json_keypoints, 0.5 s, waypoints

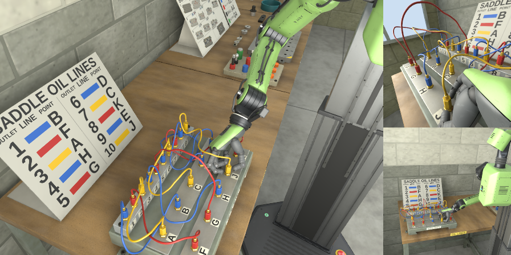R 338 -262 65, 39 48 -79, 72 -69 -6, 14, tips 17 26 106, 17 68 108, 6 43 71, -10 40 63. Base. Camera 859 -60 706, -64 -41 -65, -55 83 3
{"arm": {"points": [291.3, -319.1, 159.4, 325.9, -250.1, 65.9, 350.9, -273.8, 64.0], "thumb": [17.3, 26.4, 106.2], "index": [17.5, 68.2, 107.6], "middle": [6.2, 43.5, 71.1], "ring": [-10.0, 40.1, 62.8]}, "base": [0.0, 0.0, 0.000]}

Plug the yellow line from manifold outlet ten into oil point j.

{"arm": {"points": [280.0, -328.7, 189.4, 314.5, -259.9, 95.7, 339.3, -283.0, 94.0], "thumb": [17.4, 26.1, 106.5], "index": [17.5, 68.0, 107.5], "middle": [6.2, 43.8, 72.8], "ring": [-10.0, 39.9, 65.6]}}
